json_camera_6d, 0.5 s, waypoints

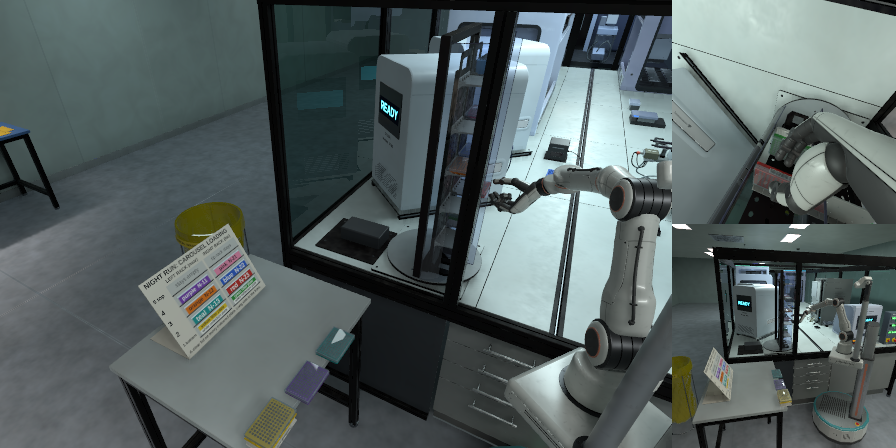R 639 -139 1590, -62 -38 69, 4 86 51, 36, tips 21 37 176, 34 95 178, 9 95 178, -14 57 94, -30 55 85. Base. Camera 1094, -1 -85 -53
{"arm": {"position": [0.639, -0.139, 1.590], "rotation": [0.782, -0.343, 0.521, 0.040, 0.861, 0.507], "gripper": 0.036, "thumb": [0.021, 0.037, 0.176], "index": [0.034, 0.095, 0.178], "middle": [0.009, 0.095, 0.178], "ring": [-0.014, 0.057, 0.094], "little": [-0.030, 0.055, 0.085]}, "base": [0.000, 0.000, 0.000]}

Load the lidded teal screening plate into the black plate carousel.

{"arm": {"position": [0.638, -0.159, 1.583], "rotation": [0.699, -0.383, 0.603, 0.010, 0.849, 0.528], "gripper": 0.036, "thumb": [0.022, 0.037, 0.176], "index": [0.034, 0.095, 0.178], "middle": [0.009, 0.095, 0.178], "ring": [-0.014, 0.058, 0.094], "little": [-0.030, 0.055, 0.084]}, "base": [0.000, 0.000, 0.000]}
